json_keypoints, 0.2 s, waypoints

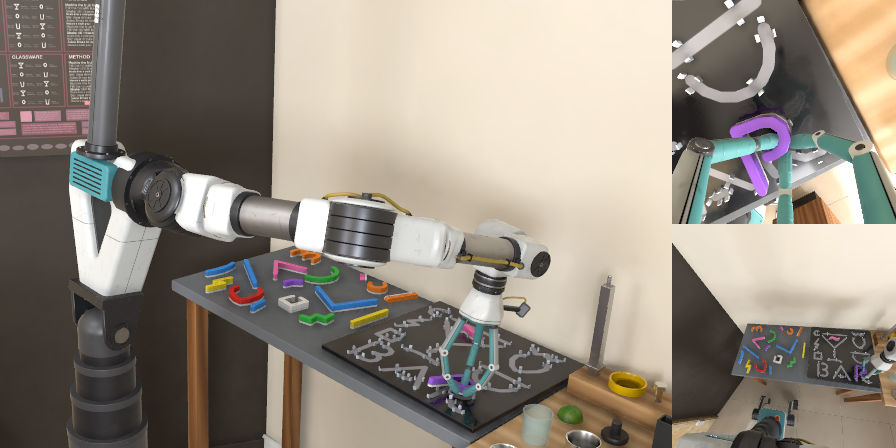R 419 -591 34, -13 6 -99, -89 -44 9, 9, tips 0 -11 199, 9 7 198, -9 7 198. Base. Camera -766 -1399 833, 67 66 -32, 71 -70 5
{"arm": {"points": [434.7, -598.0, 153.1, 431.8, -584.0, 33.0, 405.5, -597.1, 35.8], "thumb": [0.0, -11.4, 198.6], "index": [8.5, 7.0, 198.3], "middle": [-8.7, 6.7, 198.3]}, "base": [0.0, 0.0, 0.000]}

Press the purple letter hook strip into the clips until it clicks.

{"arm": {"points": [433.9, -598.3, 166.2, 430.5, -585.2, 46.2, 406.9, -597.4, 48.5], "thumb": [0.0, 6.2, 191.7], "index": [-9.0, -6.6, 189.8], "middle": [10.0, -6.5, 189.3]}, "base": [0.1, -0.2, 0.000]}
